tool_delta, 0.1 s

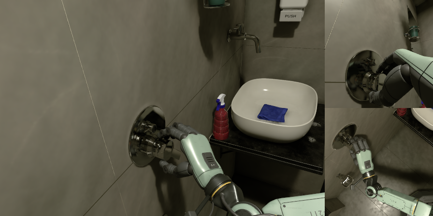R -40 415 481, -68 37 63, 10 -81 58, 54, tips 20 19 148, 27 93 150, 5 92 150, -16 92 145. Camera 1440, -6 51 86, 99 11 0

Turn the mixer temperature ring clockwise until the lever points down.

R500500500500500500494t500504500i500501500m500495500r500495500
